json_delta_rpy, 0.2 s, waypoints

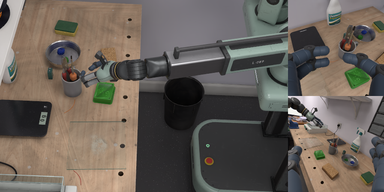R 586 -208 338, 61 79 -7, 78 -58 25, 126, tips 0 -75 146, 12 74 147, -12 74 147. L 793 237 236, 73 -42 -54, -50 -87 0, 22, tips 0 20 130, 12 -19 130, -12 -19 130. Camera 622 1376 1474, -2 -64 -77, -100 -2 5

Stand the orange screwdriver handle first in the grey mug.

{"done": true}
